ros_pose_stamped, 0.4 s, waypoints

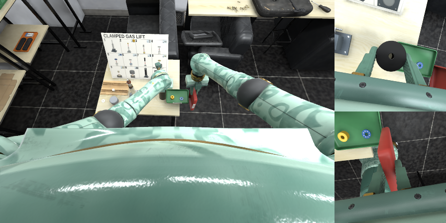R 453 -156 960, -16 -3 -99, 9 -100 1, 19. L 497 26 966, 46 1 -89, -1 -100 -2, 49. Base. Head 0 69. Camera 67 -4 1643, 36 0 -93, 0 -100 0
right_pose: {position: {x: 0.4531, y: -0.1564, z: 0.9601}, orientation: {x: 0.996, y: 0.046, z: -0.080, w: 0.011}}
right_gripper: {position: 0.0190}
left_pose: {position: {x: 0.4975, y: 0.0264, z: 0.9659}, orientation: {x: -0.971, y: 0.010, z: -0.237, w: 0.009}}
left_gripper: {position: 0.0490}
base: {forward: 0.0000, left: 0.0000, turn_left: 0.000}
head: {pan: 0.001, tilt: 1.198}

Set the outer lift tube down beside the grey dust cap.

right_pose: {position: {x: 0.4545, y: -0.1517, z: 0.9606}, orientation: {x: 0.996, y: 0.049, z: -0.080, w: 0.000}}
right_gripper: {position: 0.0000}
left_pose: {position: {x: 0.4991, y: 0.0250, z: 0.9673}, orientation: {x: -0.971, y: 0.007, z: -0.238, w: -0.005}}
left_gripper: {position: 0.0391}
base: {forward: 0.0330, left: 0.0346, turn_left: 0.000}
